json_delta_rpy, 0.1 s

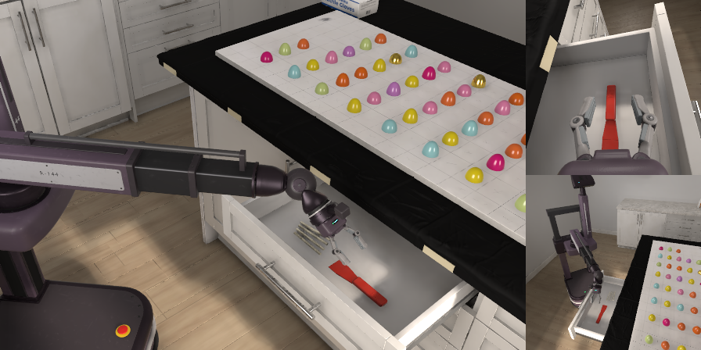R 888 -114 896, 67 -45 -59, -66 -73 -19, 46. Camera 771 -964 1785, -8 78 -62, 99 11 0

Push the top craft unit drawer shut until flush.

{"arm": {"position": {"x": -10.4, "y": -4.1, "z": 6.5}, "rotation": {"roll": 1.2, "pitch": -3.7, "yaw": 1.2}}}
